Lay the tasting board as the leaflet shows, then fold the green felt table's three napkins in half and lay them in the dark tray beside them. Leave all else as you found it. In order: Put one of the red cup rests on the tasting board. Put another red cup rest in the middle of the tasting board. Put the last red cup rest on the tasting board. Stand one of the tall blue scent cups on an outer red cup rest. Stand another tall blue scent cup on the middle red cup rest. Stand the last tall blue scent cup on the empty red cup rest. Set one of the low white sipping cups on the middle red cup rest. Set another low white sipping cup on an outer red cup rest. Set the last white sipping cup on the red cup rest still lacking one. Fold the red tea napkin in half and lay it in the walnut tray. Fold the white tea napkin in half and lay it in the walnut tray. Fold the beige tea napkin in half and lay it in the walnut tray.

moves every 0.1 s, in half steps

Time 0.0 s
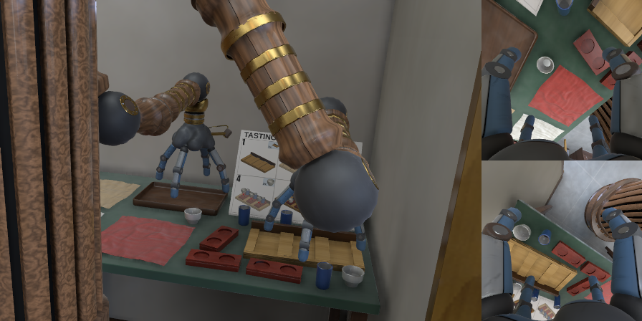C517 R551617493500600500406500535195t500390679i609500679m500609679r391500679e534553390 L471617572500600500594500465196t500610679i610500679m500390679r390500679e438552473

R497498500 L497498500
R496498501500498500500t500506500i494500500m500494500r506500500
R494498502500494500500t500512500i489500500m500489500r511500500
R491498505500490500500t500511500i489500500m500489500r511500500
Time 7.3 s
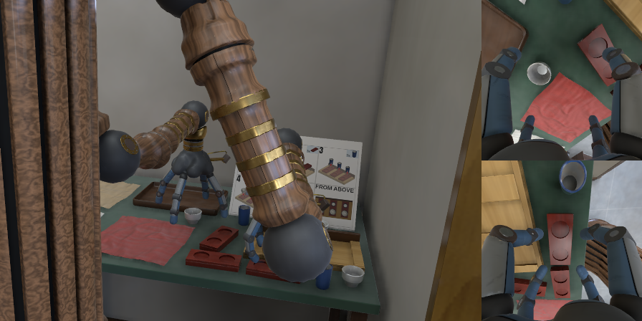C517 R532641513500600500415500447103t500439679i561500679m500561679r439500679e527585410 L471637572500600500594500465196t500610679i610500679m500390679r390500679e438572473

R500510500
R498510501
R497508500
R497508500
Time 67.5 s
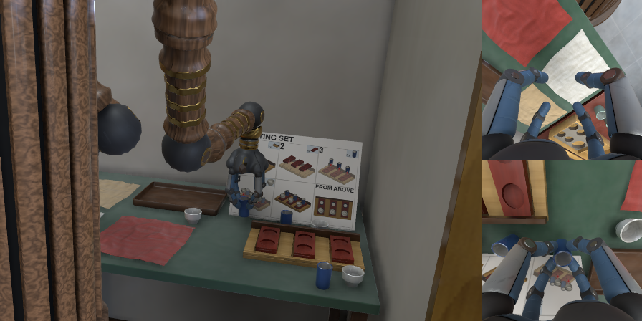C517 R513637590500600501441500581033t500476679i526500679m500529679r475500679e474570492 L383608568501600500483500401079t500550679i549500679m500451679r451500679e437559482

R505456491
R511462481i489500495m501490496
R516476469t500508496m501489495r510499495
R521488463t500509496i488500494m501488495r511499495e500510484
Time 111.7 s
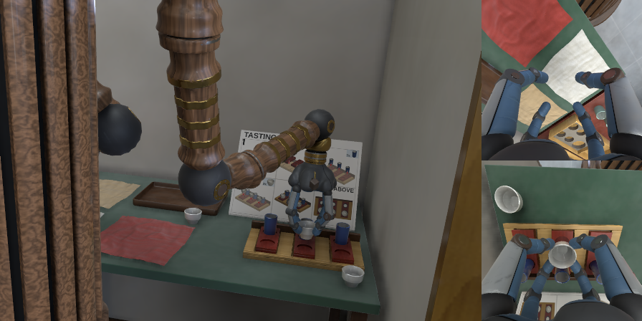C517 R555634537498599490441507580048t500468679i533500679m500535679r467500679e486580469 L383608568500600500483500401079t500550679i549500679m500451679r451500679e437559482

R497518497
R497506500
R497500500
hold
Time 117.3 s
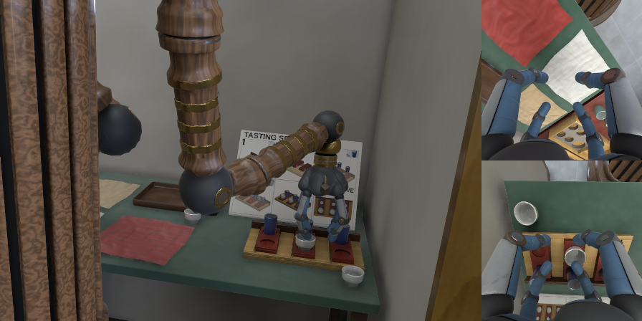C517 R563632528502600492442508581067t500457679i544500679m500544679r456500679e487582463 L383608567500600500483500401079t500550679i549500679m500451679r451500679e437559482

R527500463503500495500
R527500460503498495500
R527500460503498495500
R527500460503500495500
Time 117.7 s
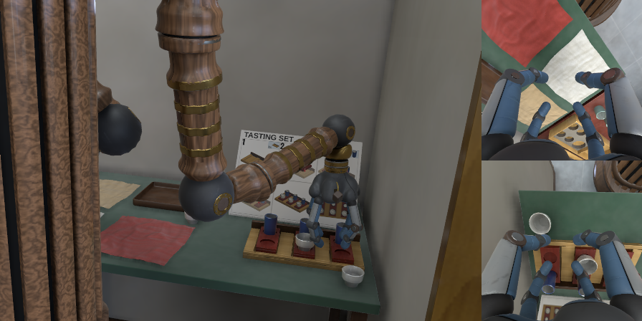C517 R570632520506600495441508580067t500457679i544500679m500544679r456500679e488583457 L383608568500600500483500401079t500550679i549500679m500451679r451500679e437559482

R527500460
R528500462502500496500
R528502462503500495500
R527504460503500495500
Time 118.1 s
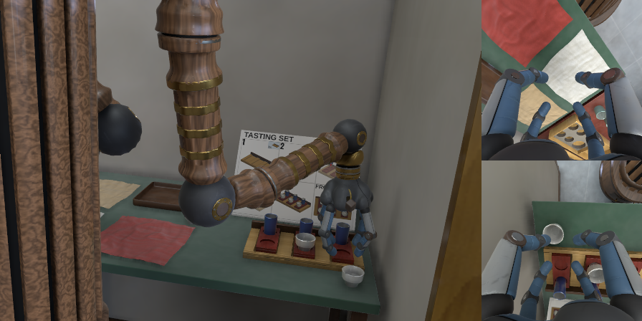C517 R577633511508600497441508581067t500457679i544500679m500544679r456500679e489584453 L383608568500600500483500401079t500550679i549500679m500451679r451500679e437560482

R525506464503500495500
R518514475
R510522484
R504520492
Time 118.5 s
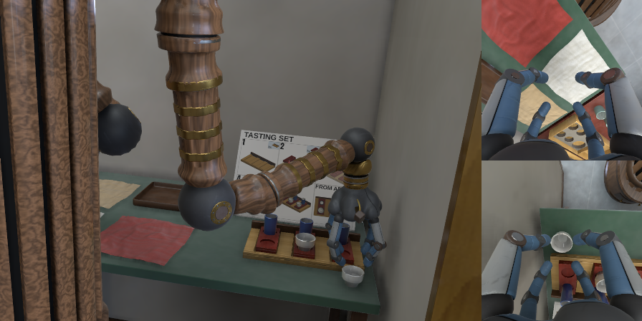C517 R581637507510599498441508581067t500457679i544500679m500544679r456500679e489584450 L383608568500600500483500401079t500550679i549500679m500451679r451500679e437560482

R500514497
R499508498
hold
hold
hold
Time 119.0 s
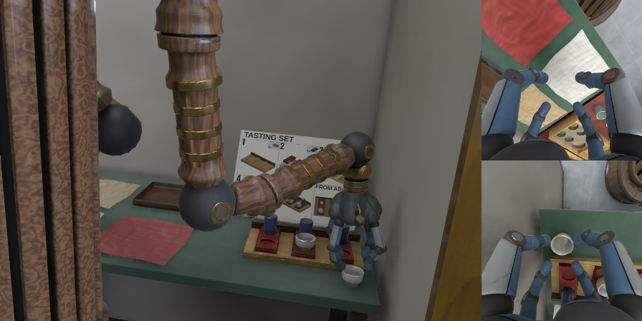C517 R581638507510599498441508581067t500457679i544500679m500544679r456500679e489584449 L383608568500600500483500401079t500550679i549500679m500451679r451500679e437560482

hold
R499500498502500499500
R499504498
R499506498
R499508498
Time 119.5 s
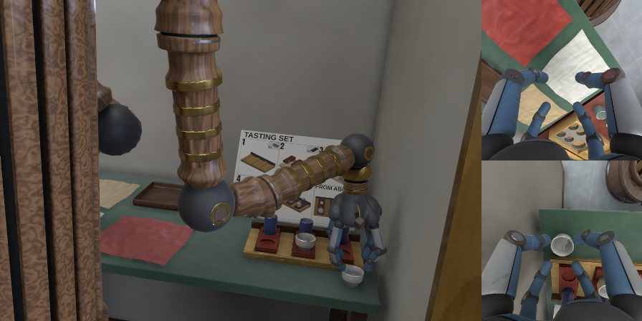C517 R581640507511599498441508581067t500457679i544500679m500544679r456500679e489584449 L383608568500600500483500401079t500550679i549500679m500451679r451500679e437560482

R499508498
R499508498
R499508498
R499510498
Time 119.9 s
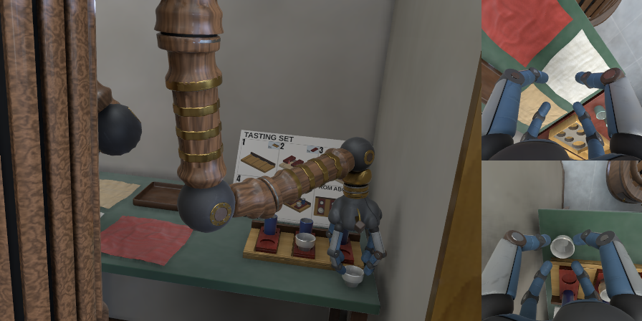C517 R581642507511599498442508581067t500457679i544500679m500544679r456500679e489584448 L383608568500600500483500401079t500550679i549500679m500451679r451500679e437560482

R497510500
R497508500
R497508500
R499510498
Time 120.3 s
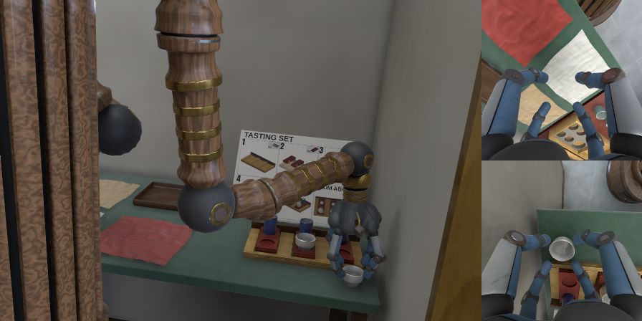C517 R581644507511599498442508581067t500457679i544500679m500544679r456500679e489584448 L383608568500600500483500401079t500550679i549500679m500451679r451500679e437560482

R499510498
R497508500
R497508500
R497508500
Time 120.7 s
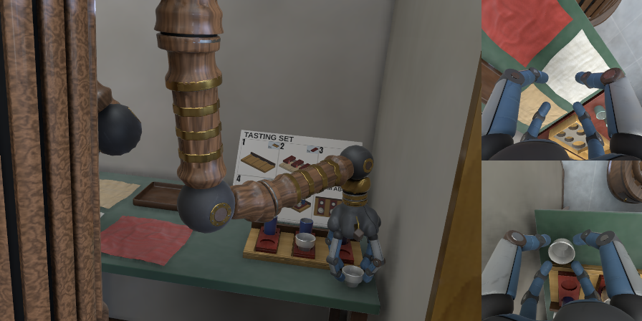C517 R581647507511599498442508581067t500457679i544500679m500544679r456500679e489584448 L383608568500600500483500401079t500550679i549500679m500451679r451500679e437560482

R499506498
R499504498
hold
hold
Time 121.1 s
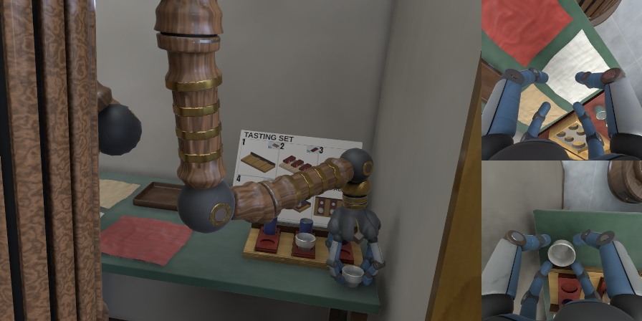C517 R582648507511599498442508581067t500457679i544500679m500544679r456500679e489584448 L383608568500600500483500401079t500550679i549500679m500451679r451500679e437560482

R496498498t500502500i498500500m500498500r501500500
Rt500508500i492500500m500493500r507500500
R497498500t500513500i487500500m500487500r512500500
Rt500513500i487500500m500487500r512500500
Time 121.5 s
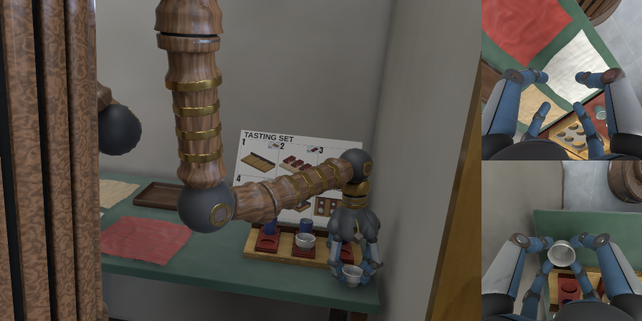C517 R581648507511599499442508581050t500466680i535500680m500536680r464500679e489584448 L383608568500600500483500401079t500550679i549500679m500451679r451500679e437560482

Rt500513499i486500499m500487499r513500499
Rt500503498i496500498m500496498r503500498
Rt500505496i492500495m500491495r507500496
Rt500508494i487500492m500486492r512500493
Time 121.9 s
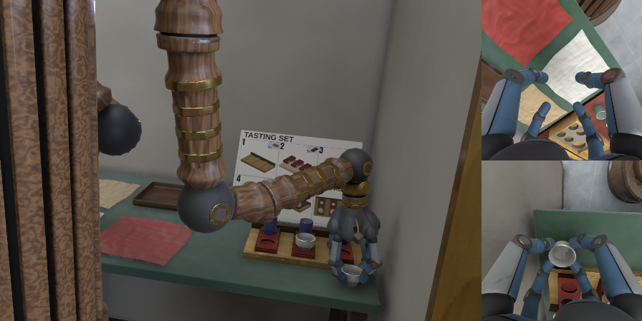C517 R581648507511599498441508581047t500467679i534500680m500534680r465500679e489584448 L383608568500600500483500401079t500550679i549500679m500451679r451500679e437560482

Rt500509495r513500494
Rt500509496r512500495
hold
Ri488500495
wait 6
R497492500
R497486500
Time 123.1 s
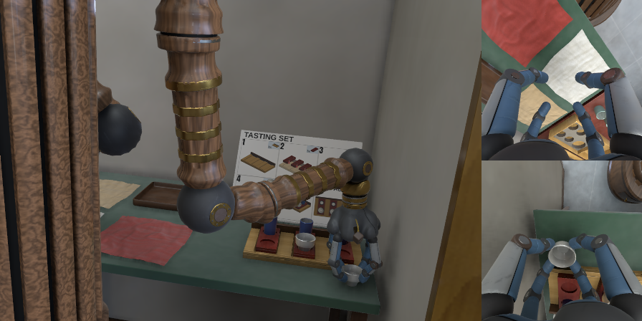C517 R581648507511599498442508581047t500468679i534500679m500534679r466500679e489584448 L383608568500600500483500401079t500550679i549500679m500451679r451500679e437560482

R496478498
R496470498
R497464500
R496460501
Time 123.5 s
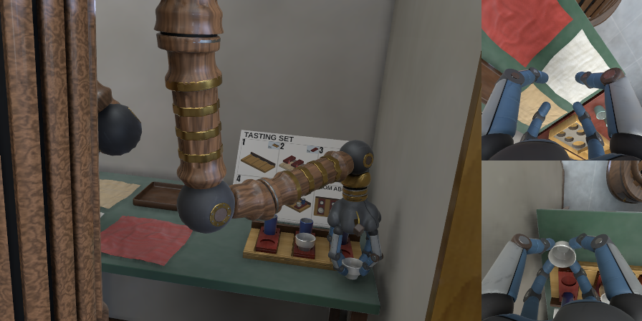C517 R581642507511599499441508581047t500468679i534500679m500534679r466500679e489584448 L383608568500600500483500401079t500550679i549500679m500451679r451500679e437560482

R496458508
R496462514
R497472525
R498482532
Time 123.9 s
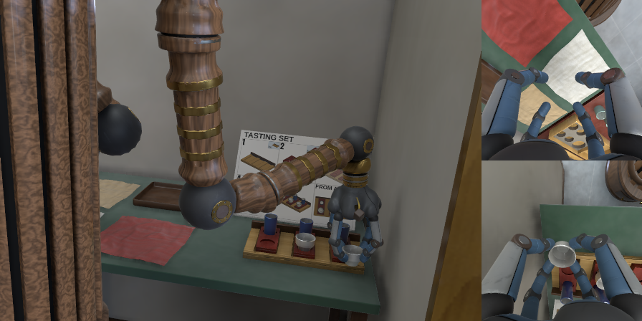C517 R581635510511599499441507581047t500468679i534500679m500534679r466500679e489584452 L383608568500600500483500401079t500550679i549500679m500451679r451500679e437560482

R497490538
R497496538e501492543
R497498538
R497498541
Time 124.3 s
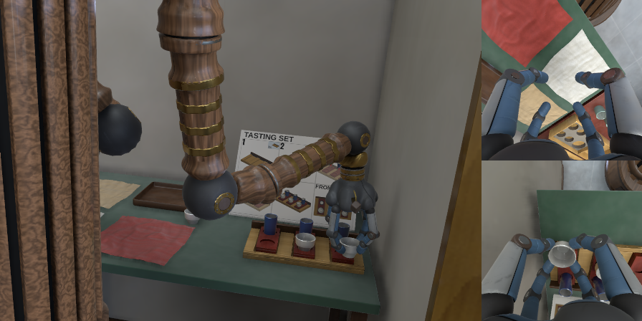C517 R581634519510599498441507581047t500468679i534500679m500534679r466500679e490582460 L383608568500600500483500401079t500550679i549500679m500451679r451500679e437560482

R500496538i488501496m501487495
R497496538
R498496540
R499500537
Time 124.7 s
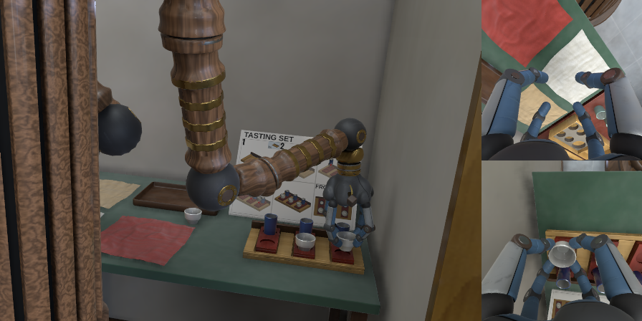C517 R581634527511599498441508581047t500468679i534500679m500534679r466500679e491580467 L383608568500600500483500401079t500550679i549500679m500451679r451500679e437560482

R498502532
R497504525
R497506515
R498508504
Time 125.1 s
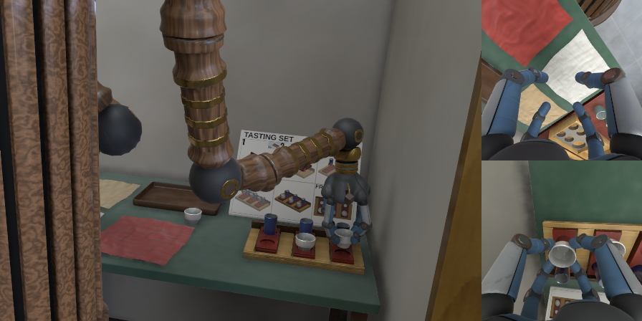C517 R581636533511599498442508581047t500468679i534500679m500534679r466500679e492579471 L383608568500600500483500401079t500550679i549500679m500451679r451500679e437560482

hold
R497500497
R496498498
hold
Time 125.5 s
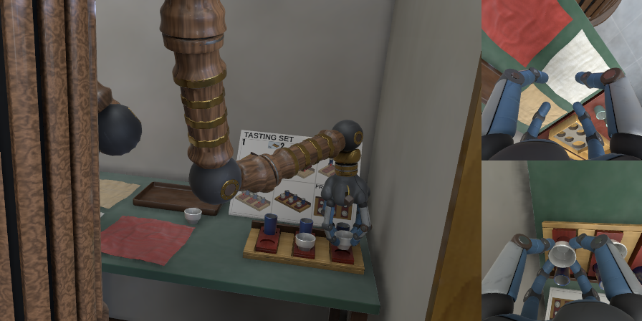C517 R581637533511599498442508581047t500468679i534500679m500534679r466500679e491579470 L383608568500600500483500401079t500550679i549500679m500451679r451500679e437560482

R497498500
R497502500
R499504498
R497506497
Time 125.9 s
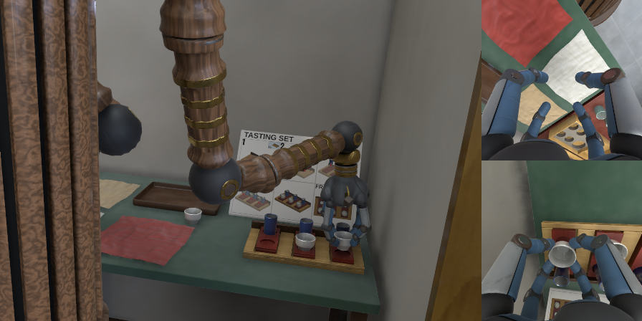C517 R581637533511599498442508581047t500468679i534500679m500534679r466500679e492579470 L383608568500600500483500401079t500550679i549500679m500451679r451500679e437560482

R497506497
R497506500
R497506500
R499506498
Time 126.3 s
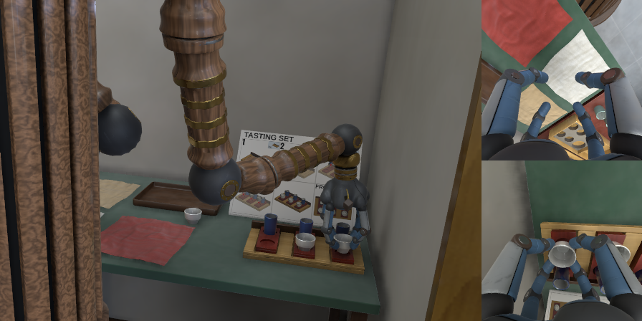C517 R581639533511599498442508581047t500468679i534500679m500534679r466500679e491579470 L383608568500600500483500401079t500550679i549500679m500451679r451500679e437560482

R499506498
R497506500
R497506500
R497506500
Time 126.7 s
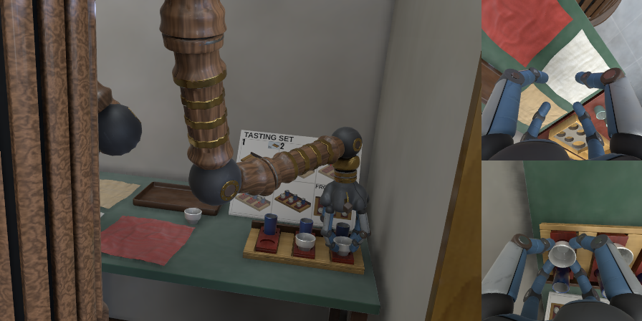C517 R581641533511599498442508581047t500468679i534500679m500534679r466500679e492579470 L383608568500600500483500401079t500550679i549500679m500451679r451500679e437560482

R497506500t500508497i487501494m502486494r512499495
R499506498
R497506497
R497498500
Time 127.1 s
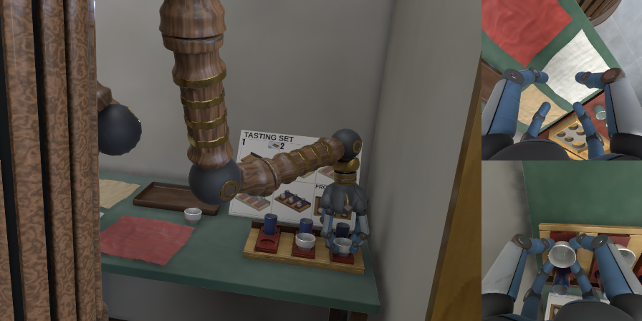C517 R581642533511599499441507581046t500468679i533500679m500534679r466500678e492579469 L383608568500600500483500401079t500550679i549500679m500451679r451500679e437560482

hold
R499498498
hold
hold
hold
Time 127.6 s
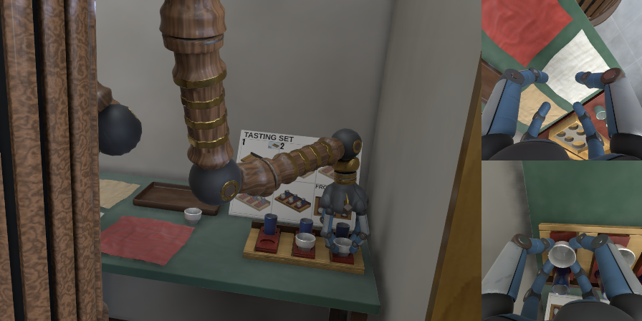C517 R581642533511599499441508581047t500467679i534500679m500534679r466500678e492579469 L383608568500600500483500401079t500550679i549500679m500451679r451500679e437560482

Rt500506498i491501497m501491497r508500497
Rt500502499i497500499m500497499r502500499
Rt500499500i501500500m500501500r499500500
Rt500499500i501500500m500501500r499500500
Rt500498500i502500500m500502500r498500500
Rt500498500i502500500m500502500r498500500
Rt500493500i506500500m500506500r494500500
Rt500490500i508500500m500508500r492500500
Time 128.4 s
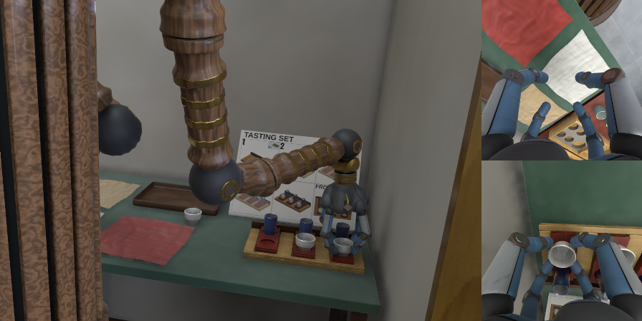C517 R581642533511599498442508581058t500461679i539499679m500539679r460500679e492579469 L383608568500600500483500401079t500550679i549500679m500451679r451500679e437560482

Rr494500500
hold
hold
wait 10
Le478518495
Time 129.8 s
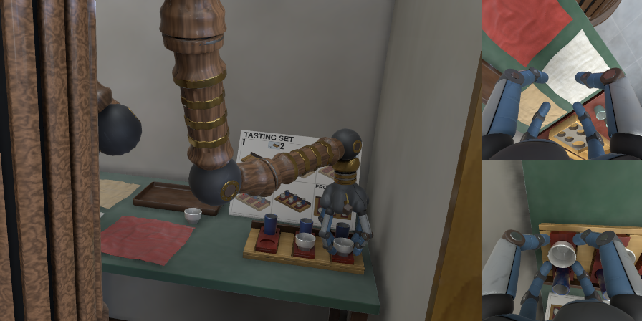C517 R581642533511599498442508581070t500455679i544499679m500544679r456500679e492579469 L383608568500600500483500401079t500550679i549500679m500451679r451500679e437560482

Le459534487
Le452536488
Le451534490
Le450534492
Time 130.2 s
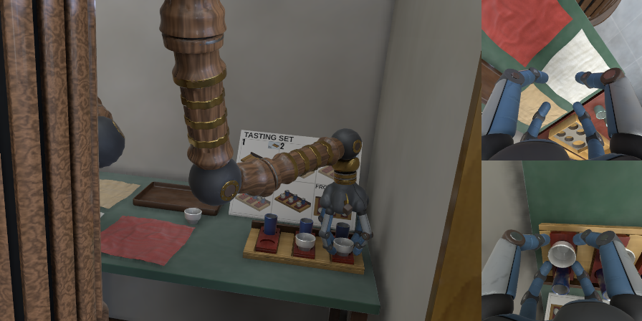C517 R581642533511599498441508581070t500455679i544499679m500544679r456500679e492579469 L383608568500600500483500401079t500550679i549500679m500451679r451500679e428567478

Le450532492
Le461522496
hold
hold
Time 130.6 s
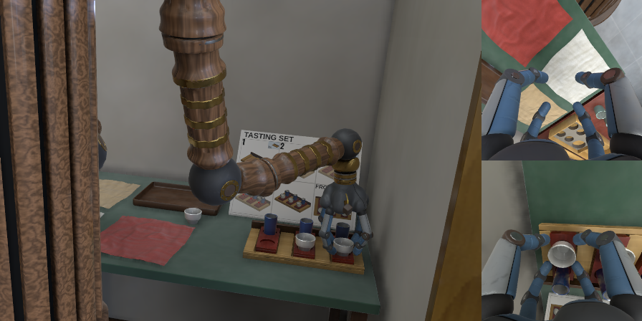C517 R581642533511599498442508581070t500455679i544499679m500544679r456500679e492579470 L383608568500600500483500402079t500550679i549500679m500451679r451500679e420572476

hold
R499488498
R497474497
R496458498
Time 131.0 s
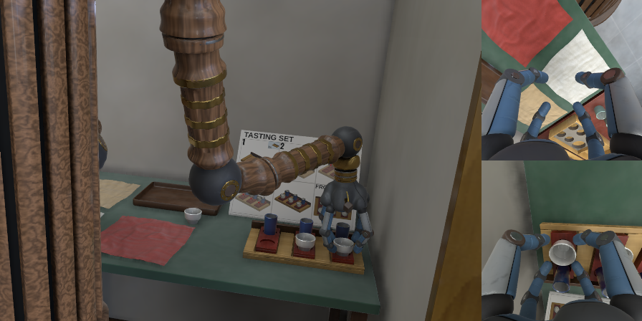C517 R581640533511599499442507581070t500455679i544499679m500544679r456500679e492579470 L384608568500600500483500401079t500550679i549500679m500451679r451500679e420571476

R494448499
R490436503498500501500
R481432508
R460450517500500503500
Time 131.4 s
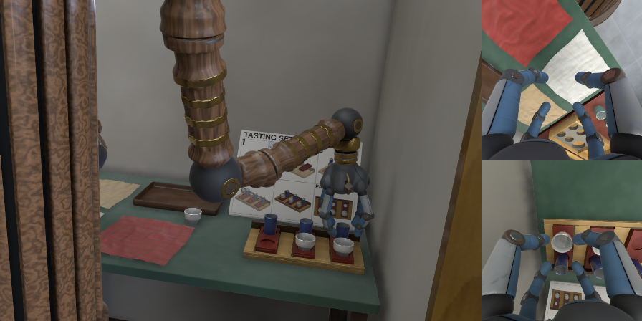C517 R579627534510599498441507581070t500455679i544499679m500544679r456500679e492579471 L383608568500600500483500401079t500550679i549500679m500451679r451500679e420571476

R438474524501500504500
R428490525499500506500
R424494527499500506500
R426496529501500504500
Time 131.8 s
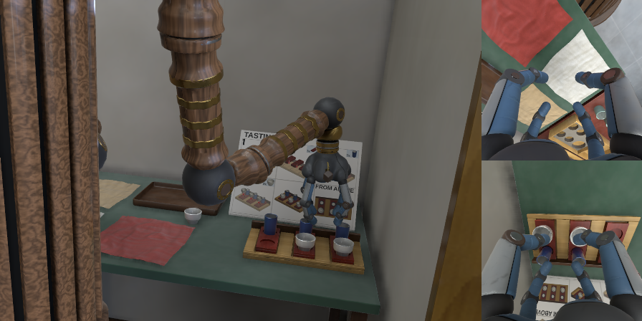C517 R565624540507600499441506581070t500455679i544499679m500544679r456500679e488580469 L383608568500600500483500401079t500550679i549500679m500451679r451500679e420571476

R426496529501500504500
R426498529502500506500
R427496530501500507500e480500503
R427496528e479500506
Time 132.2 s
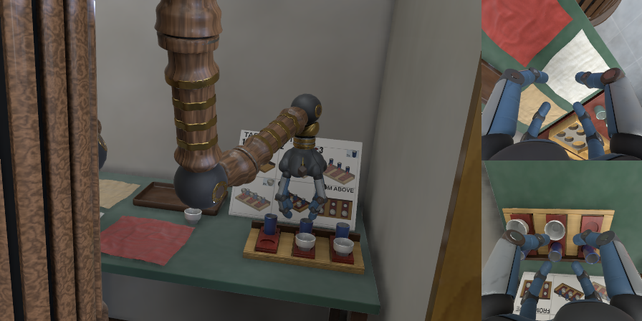C517 R549623546504600499441503581070t500455679i544499679m500544679r456500679e484581467 L383608568500600500483500401079t500550679i549500679m500451679r451500679e420571477

R426496529501500504500
R427498528501500504500
R427496528501500504500
R427498530501500504500
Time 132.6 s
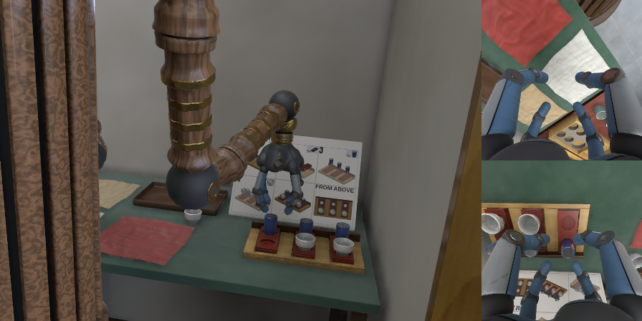C517 R533623553502600500441502581070t500455679i544499679m500544679r456500679e480581466 L383608568500600500483500401079t500550679i549500679m500451679r451500679e420572477

R428500532501500504500
R431502535
R432502537
R433502538
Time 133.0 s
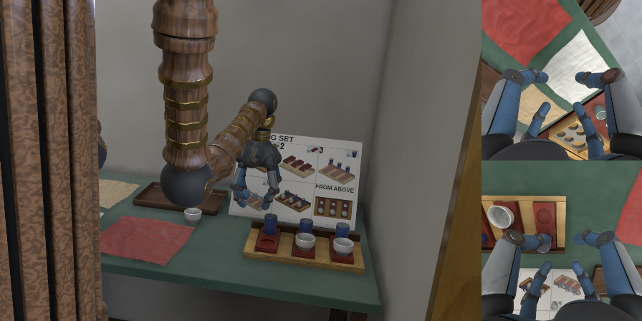C517 R517624560500600500442500581070t500455679i544499679m500544679r456500679e477581468 L383608568500600500483500401079t500550679i549500679m500451679r451500679e420572477

R432504539
R430504538
R432504537e474490526
R433504538
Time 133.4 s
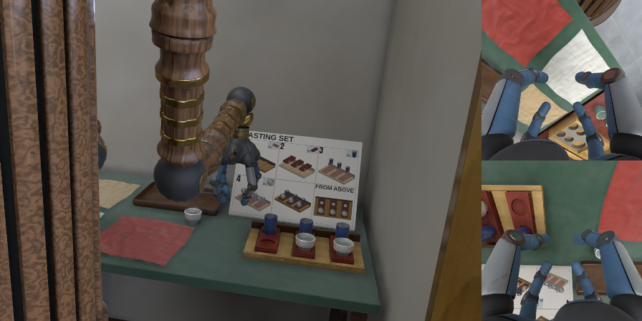C517 R503625569500600499442501581070t500455679i544499679m500544679r456500679e473579472 L383608568500600500483500401079t500550679i549500679m500451679r451500679e420572477

R432504539
R433504538
R433504538
R433502538
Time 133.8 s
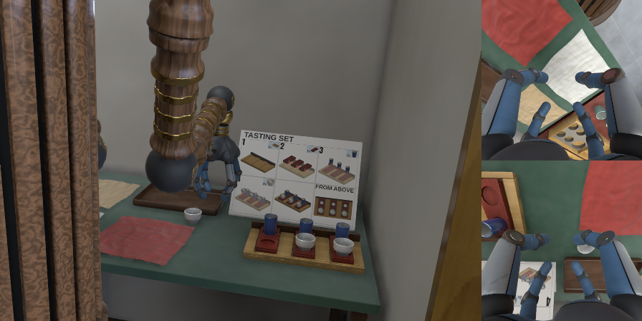C517 R488626578500600499441501581070t500455679i544499679m500544679r456500679e468576478 L383608568500600500483500401079t500550679i549500679m500451679r451500679e420572476

R433504538
R433510538
R439518533501500502500
R459532520
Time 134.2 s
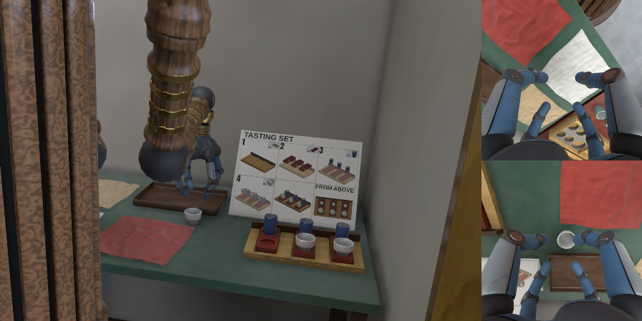C517 R474629586500600499442501581070t500455679i544499679m500544679r456500679e463573484 L383608568501600500483500401079t500550679i549500679m500451679r451500679e420572476

R479540509
R494538502
R500528497
R502514496
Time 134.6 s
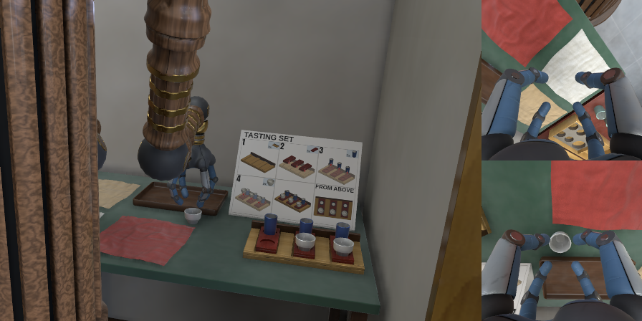C517 R471637588500600499442500581070t500455679i544499679m500544679r456500679e463573484 L383608568501600500483500402079t500550679i549500679m500451679r451500679e420572476

R500502497
hold
hold
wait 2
Re494496505
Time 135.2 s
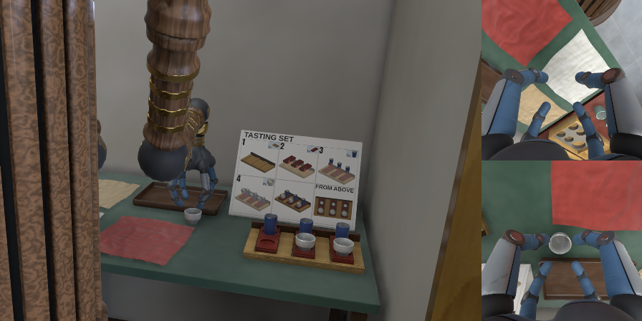C517 R471638588500600500441500581070t500455679i544499679m500544679r456500679e463573484 L383608568501600500483500401079t500550679i549500679m500451679r451500679e420572477

R503498497
hold
hold
hold
R500502497
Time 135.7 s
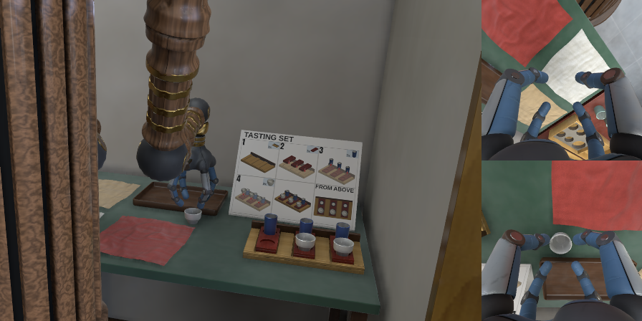C517 R471637588500600500441500581070t500455679i544499679m500544679r456500679e463573484 L383608568501600500483500401079t500550679i549500679m500451679r451500679e420571476

R500506497
R500508497
R500510497
R502516496
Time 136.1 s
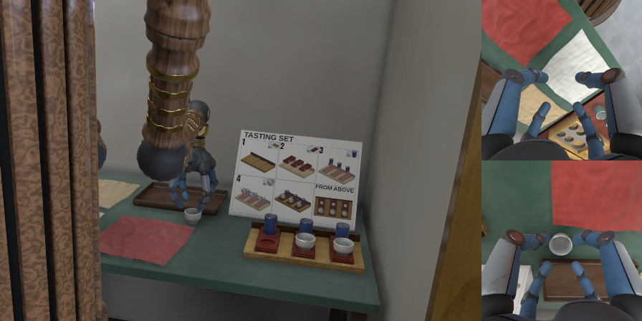C517 R471639588500600500441500581070t500455679i544499679m500544679r456500679e463573484 L383608568501600500483500401079t500550679i549500679m500451679r451500679e420571476

R502518496
R502518496502498499500
R500518497
R500518497
